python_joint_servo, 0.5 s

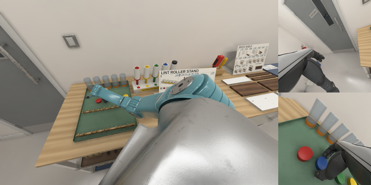R joints 37 12 -13 61 -15 -74 63, 582 -355 20, 0 0 -100, 59 -81 0, 54, tips 15 12 124, 21 82 126, 4 81 125. L joints 104 56 -50 98 78 -109 35, 458 334 529, 0 0 -100, -100 0 0, 96, tips 15 12 123, 21 -106 124, 4 -106 125. Torso joints 419. Base. Head -58 46. Camera 78 -69 617, 37 -59 -72, -85 -53 0
right.servo_j([0.648, 0.206, -0.223, 1.061, -0.270, -1.294, 1.097])
right.gripper.move(0.054)
right.move_thumb(0.015, 0.012, 0.124)
right.move_index(0.021, 0.082, 0.126)
right.move_middle(0.004, 0.081, 0.125)
left.servo_j([1.824, 0.975, -0.875, 1.706, 1.358, -1.909, 0.608])
left.gripper.move(0.096)
left.move_thumb(0.015, 0.012, 0.123)
left.move_index(0.021, -0.106, 0.124)
left.move_middle(0.004, -0.106, 0.125)
torso.move(0.419)
base.move(0.000, 0.000, 0.000)
head.move(-1.015, 0.799)

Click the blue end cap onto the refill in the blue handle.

right.gripper.move(0.022)
right.move_thumb(0.015, 0.024, 0.124)
right.move_index(0.021, 0.067, 0.126)
right.move_middle(0.004, 0.069, 0.125)
